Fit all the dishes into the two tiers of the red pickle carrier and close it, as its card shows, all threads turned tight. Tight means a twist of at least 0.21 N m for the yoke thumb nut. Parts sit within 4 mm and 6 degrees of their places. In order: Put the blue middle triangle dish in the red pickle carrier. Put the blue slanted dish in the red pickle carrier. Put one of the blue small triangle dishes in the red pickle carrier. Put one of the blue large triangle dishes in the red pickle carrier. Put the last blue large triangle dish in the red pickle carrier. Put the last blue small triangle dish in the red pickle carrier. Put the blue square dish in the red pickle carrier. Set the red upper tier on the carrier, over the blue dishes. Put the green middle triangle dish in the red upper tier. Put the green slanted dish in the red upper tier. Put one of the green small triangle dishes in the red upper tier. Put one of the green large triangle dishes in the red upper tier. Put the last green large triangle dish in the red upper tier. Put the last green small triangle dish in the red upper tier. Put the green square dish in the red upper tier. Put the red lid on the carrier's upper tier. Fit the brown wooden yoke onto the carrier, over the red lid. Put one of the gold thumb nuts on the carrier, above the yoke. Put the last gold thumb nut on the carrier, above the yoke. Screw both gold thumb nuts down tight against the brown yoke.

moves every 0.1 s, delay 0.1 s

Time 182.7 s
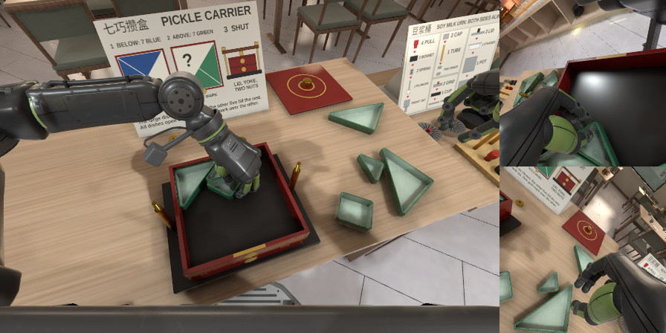C555 R594570320500600499463501593018t515530625i524563626m507563625r490540566l479539560e636551236 L495605309496600503412495547002t514463624i524446625m507446626r490457556l478458551e404553304 E500555

Lt500506500i500492500m500492500r500501504l501503503
Lt501503500r500502507l500502505
Lm500499500r500501504
Lr500499503l500500502
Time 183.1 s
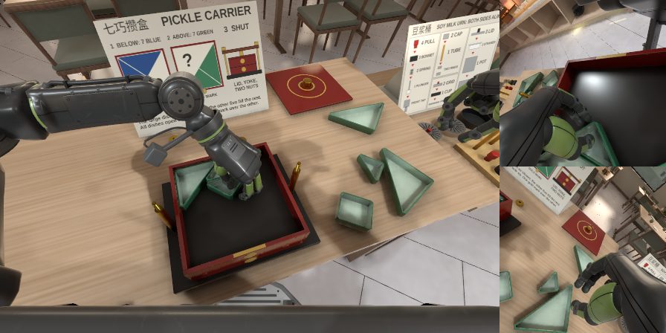C555 R594570320500600499463501593018t515530625i524563626m507563625r490540566l479539560e636551236 L495605309496600503412495547018t514470624i524437625m507436626r490459561l479461554e404553304 E500555

R499500499500501500500 L499497499r500500502l501500502
R499507501500504500500 L498488499500499500500r500500502
R499515504499508500500 L496477500500498500500l501500502e496485497
R500517508498513499500 L491468500500495500500r500501501l500500502
